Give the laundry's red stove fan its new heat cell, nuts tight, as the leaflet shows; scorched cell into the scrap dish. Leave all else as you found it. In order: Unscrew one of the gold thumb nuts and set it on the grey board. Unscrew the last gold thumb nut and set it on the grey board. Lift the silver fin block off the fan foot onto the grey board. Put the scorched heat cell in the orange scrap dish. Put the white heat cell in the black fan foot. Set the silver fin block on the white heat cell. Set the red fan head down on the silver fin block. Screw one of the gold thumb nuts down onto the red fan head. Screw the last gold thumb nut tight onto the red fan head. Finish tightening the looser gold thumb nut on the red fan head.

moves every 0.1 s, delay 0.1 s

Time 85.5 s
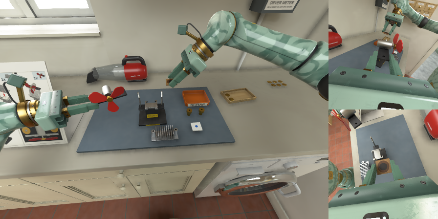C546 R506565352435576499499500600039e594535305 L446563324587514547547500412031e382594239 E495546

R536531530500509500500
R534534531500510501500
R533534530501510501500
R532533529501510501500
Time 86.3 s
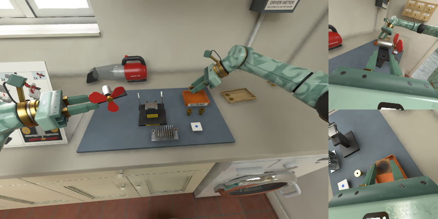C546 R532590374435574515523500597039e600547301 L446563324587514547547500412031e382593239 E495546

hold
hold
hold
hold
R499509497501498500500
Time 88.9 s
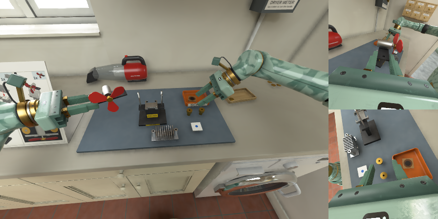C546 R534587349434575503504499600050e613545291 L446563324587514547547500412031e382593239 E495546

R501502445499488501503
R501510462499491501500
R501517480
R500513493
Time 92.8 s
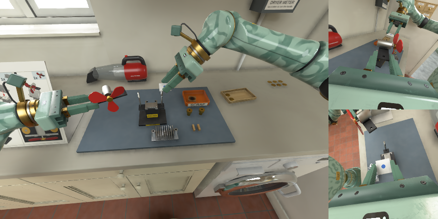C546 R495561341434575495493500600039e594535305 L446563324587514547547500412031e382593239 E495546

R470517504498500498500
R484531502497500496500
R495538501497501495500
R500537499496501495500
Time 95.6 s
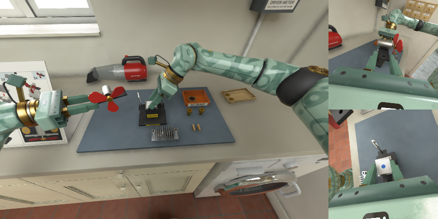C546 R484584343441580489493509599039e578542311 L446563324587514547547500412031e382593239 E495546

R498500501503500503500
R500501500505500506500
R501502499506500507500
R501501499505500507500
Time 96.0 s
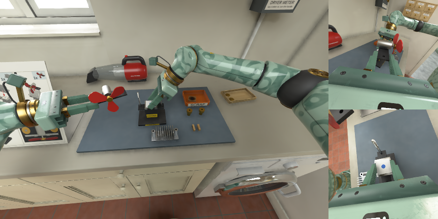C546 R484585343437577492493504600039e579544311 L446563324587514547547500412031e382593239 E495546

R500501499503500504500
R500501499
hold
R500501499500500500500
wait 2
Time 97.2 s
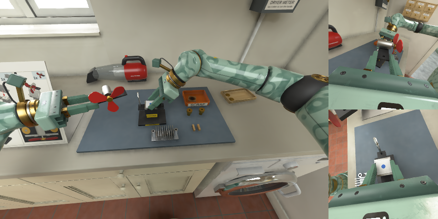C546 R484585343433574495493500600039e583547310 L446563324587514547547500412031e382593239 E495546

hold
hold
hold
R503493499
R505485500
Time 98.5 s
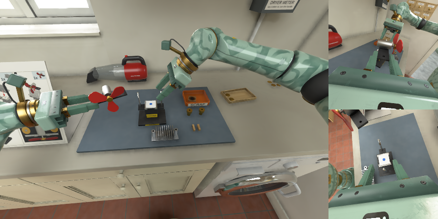C546 R492572344436576496493499600053e589539308 L446563324587514547547500412031e382593239 E495546

hold
hold
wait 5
R508488500500500499504
R517477499500500498505
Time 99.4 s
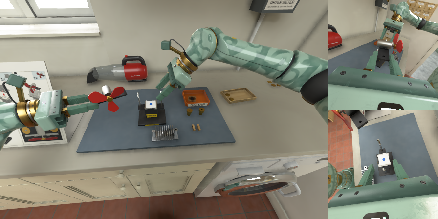C546 R493572344436577496493500600054e588539308 L446563324587514547547500412031e382593239 E495546

R523474489500500498500
R525481477500500498500
R521499469
R516518465500499500500
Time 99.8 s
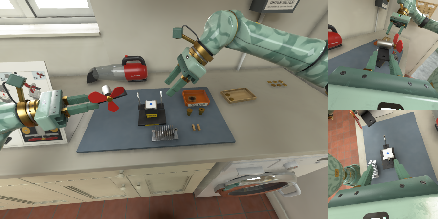C546 R502563338438578496493499600058e595534304 L446563324587514547547500412031e382593239 E495546

R510531465499499501500
R506536468499499502500
R504537474
R503536480
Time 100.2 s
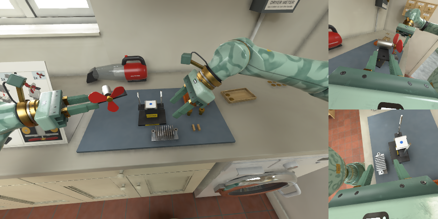C546 R506576324437577496492499600058e605540298 L446563324587514547547500412031e382593239 E495546

R502530489499500501500
R501523495
R501512499
R500504499
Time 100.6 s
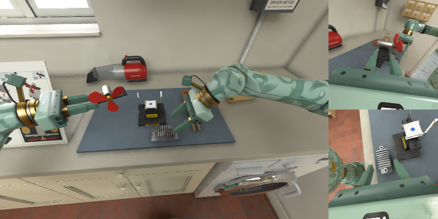C546 R506588320436576495492500600058e608547295 L446563324587514547547500412031e382593239 E495546

hold
hold
R493509499
R485519498500500501500
R480525498500500502500
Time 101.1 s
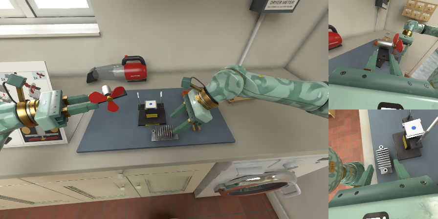C546 R505589320436577495492500600058e607548296 L446563324587514547547500412031e382593239 E495546

R481524498501500502500
R485520498501500502500e489510506
R489514498
R494507500
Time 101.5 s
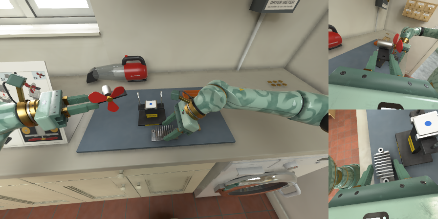C546 R498599319434575495492500600058e602554299 L446563324587514547547500412031e382593239 E495546

R498503499
hold
R500500499
hold
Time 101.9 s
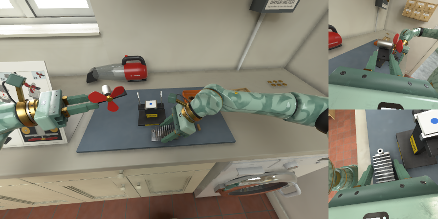C546 R496601319434575495492500600058e601555299 L446563324587514547547500412031e382593239 E495546

R500499500500500500460
R500499500500500500460
R500499500500500500460
R500500499500500500490
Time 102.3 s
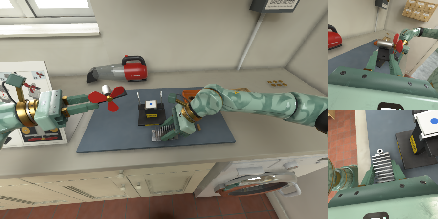C546 R496601319434575495492500600044e601555299 L446563324587514547547500412031e382593239 E495546

R500500499500500500490
R500500499500500500490
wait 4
R500483500
R500466500
R500453500
R500450499
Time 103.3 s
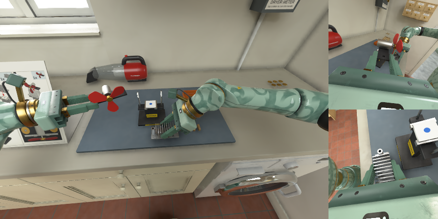C546 R496595319434575495493500600044e601551300 L446563324587514547547500412031e382593239 E495546

R500448500
R499448501
R498449502
R495452506
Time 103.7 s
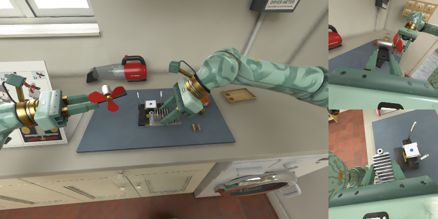C546 R496574319434575495492500600044e601541301 L446563324587514547547500412031e382593239 E495546

R489463517
R484475527
R480487534
R479495535
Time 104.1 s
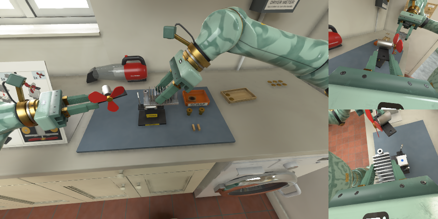C546 R492558326434575494492500600044e594534305 L446563324587514547547500412031e382593239 E495546

R480501535
R482505532
R488512521
R495518509
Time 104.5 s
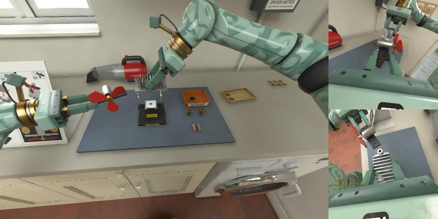C546 R484557340434575494492501600044e582533310 L446563324587514547547500412031e382593239 E495546

R500514501
hold
hold
hold
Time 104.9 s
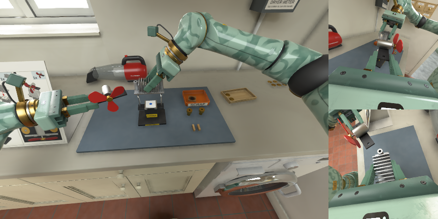C546 R482563343433574495492500600044e580535311 L446563324587514547547500412031e382593239 E495546

hold
R500501500500501500500
R500503500
R500504499
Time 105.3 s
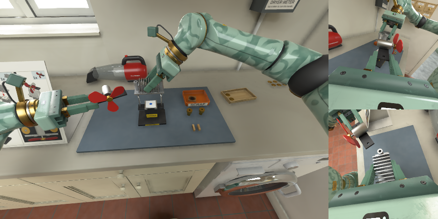C546 R482563343434575495493500600044e580536311 L446563324587514547547500412031e382593239 E495546

R500504499
R500504499
R500504499
hold
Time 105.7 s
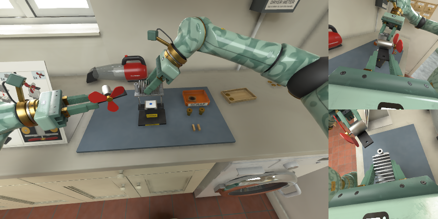C546 R482565343434575495493500600044e581537311 L446563324587514547547500412031e382593239 E495546

hold
hold
R501506500
R501513500
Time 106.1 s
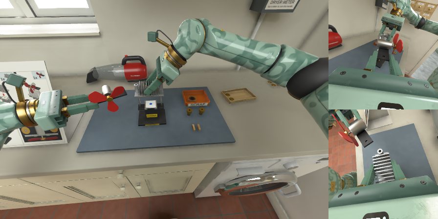C546 R482566343434575495493500600044e581537311 L446563324587514547547500412031e382593239 E495546

R500517499
R500518499
R500518499
R501517499
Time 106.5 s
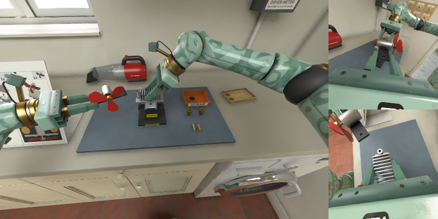C546 R482574343434575496493500600044e581541310 L446563324587514547547500412031e382593239 E495546

R500514499
R500509499
R500505499
hold
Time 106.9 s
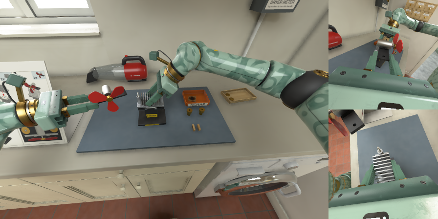C546 R482579343434575495493500600044e581544310 L446563324587514547547500412031e382593239 E495546

hold
R500500499500500500512
hold
hold
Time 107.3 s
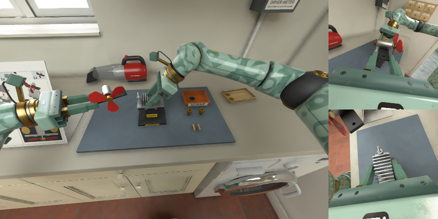C546 R482580343433575495493500600056e581545310 L446563324587514547547500412031e382593239 E495546

hold
R502498500
R508490500
R516480501500500499500
R524471502500500498500
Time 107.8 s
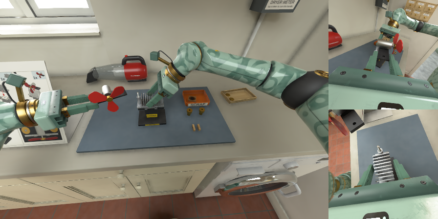C546 R483578343434575495493500600056e583544310 L446563324587514547547500412031e382593239 E495546

R531467502500500497500 L502499500
R537471502 L509500505500503501500
R539478502e526485487 L518500511499507502500
R534486503 L527501518499511502500
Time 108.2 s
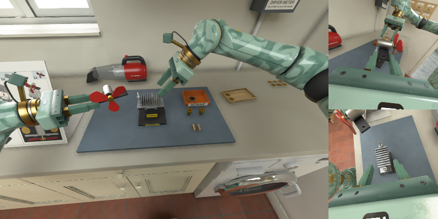C546 R496566344436577496494500600056e591537307 L448563325588514545546500411031e382593241 E495546

R526491502 L533501521500514501500
R514496501 L536501523500515501500
L536500523500515500500
R500499499 L535500523500514499500
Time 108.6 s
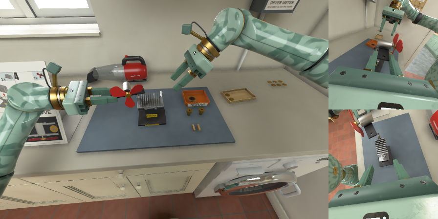C546 R506562345436576496493500600056e597534303 L461564334595517527527500404031e388590259 E495546

L534501521501514498500
L524507514501510498500
L513512508500505498500
L505509503
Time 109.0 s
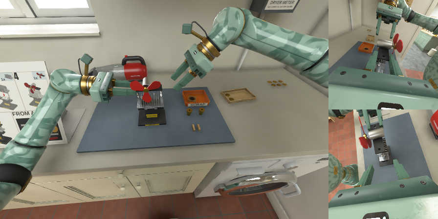C546 R506562345436577496493500600056e597534303 L474565342599515508508500400031e398587275 E495546

hold
hold
hold
hold
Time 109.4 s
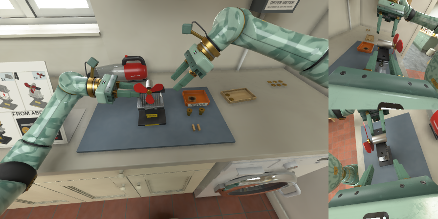C546 R507562345436577496493500600056e597534303 L475568343599514507507500400031e400587275 E495546

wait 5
L499501499
L499503498500498500500
L500504498
L500504499
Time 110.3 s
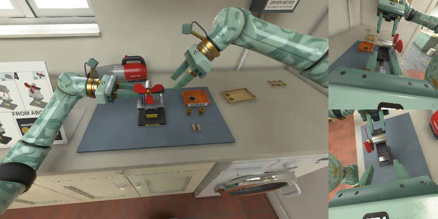C546 R507562345436577496493500600056e597534303 L475568343599515508508500400031e399588275 E495546

L500504500
L500504500
hold
L500500499
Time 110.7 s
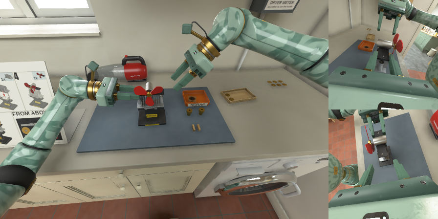C546 R507562345436577496493500600056e597534303 L475571343599514508509500400031e399589274 E495546

hold
hold
R510507501511485491495 L500502499
R519515503522470481490 L500504499
R523517504524462477500 L500506500e504505498
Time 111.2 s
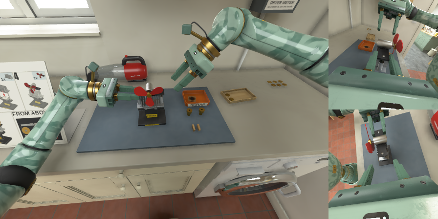C546 R508563345440580495486495599051e597533303 L475571343599515509509500400031e399589274 E495546

R524517503521461477495 L500506500
R525518503517459477500 L501505499
R525519504514457476496 L500504499
R522523503510456478500
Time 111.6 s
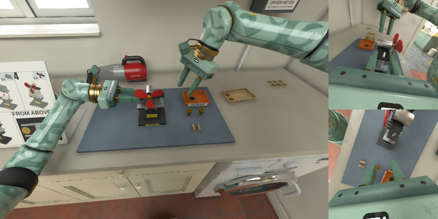C546 R518571347471596498431481570041e591524305 L475574343599515509509500400031e400590273 E495546

R519530503507456481500
R513536502504462487500
R507538501502471493500
R503534499501479497500
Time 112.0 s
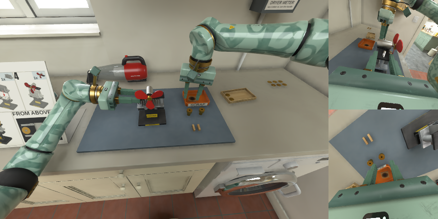C546 R525583348498600500401498516037e586521307 L475575343599514509509500400031e400591272 E495546

R501526499500485499500
R500514499500492500500
hold
hold
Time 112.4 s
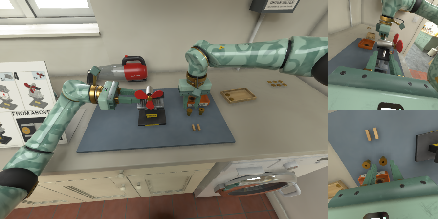C546 R526595348501600500400501492037e585526308 L475574343599514509509500400031e400591272 E495546

hold
R500506499500500500497
R500513499
R501515499
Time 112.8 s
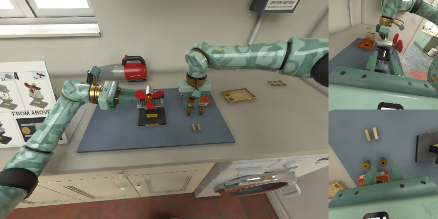C546 R526597348500600500400501492034e585527308 L475574343599515509509500400031e400591273 E495546

R501512500
R500507499
R500503499
hold
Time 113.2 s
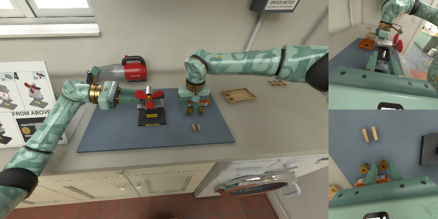C546 R526601348500600500400500492034e584530309 L475574343599515509509500400031e400591272 E495546

hold
R500499500500500500466
hold
hold
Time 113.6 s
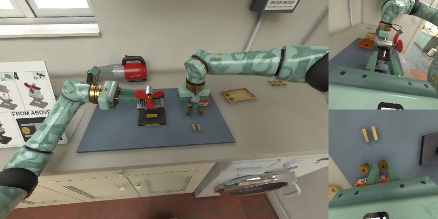C546 R526601348500600500400500492024e585530309 L475574343599515509509500400031e400591272 E495546

hold
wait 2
R500484499
R500468499
R499456499
